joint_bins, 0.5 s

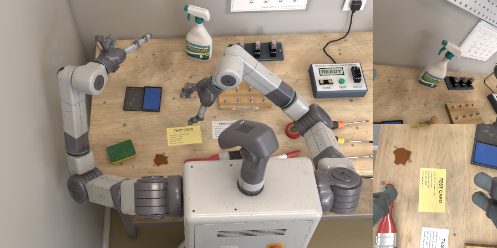R joints 66 5 -48 101 -112 98 -114, 411 151 211, 2 53 -85, 98 15 11, 83, tips 0 -51 146, 12 50 147, -12 50 147. L joints 32 42 20 115 -109 74 -75, 578 337 376, 86 -44 -25, -30 -85 44, 126, tips 0 75 145, 12 -74 147, -12 -74 147. Torso joints 266. Camera -431 167 1553, 50 0 -87, -3 -100 -1

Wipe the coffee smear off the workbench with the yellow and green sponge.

128 86 102 81 114 109 118 184 128 128 128 128 128 128 128 128 128 132 126 126 125 127 125 128 255 128 128 128 128 128 128 128 128 128 129
